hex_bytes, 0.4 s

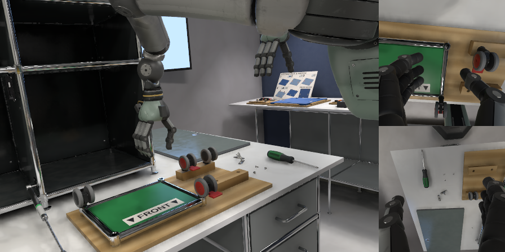R 279 25 964, 0 100 0, -78 0 -62, 126, tips 0 -75 145, 23 74 147, 0 74 147, -23 74 147. L -117 223 873, -3 100 2, 78 1 62, 61, tips 0 41 145, 23 -39 147, 0 -38 147, -23 -39 147. Base. Camera 371, -2 19 98, 100 9 0

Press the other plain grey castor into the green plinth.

7FF7FC8018008008000008008008008008008008008008008008008007E8CCB7F27EB81E7FB828800800800800800800800800800800800800800800800
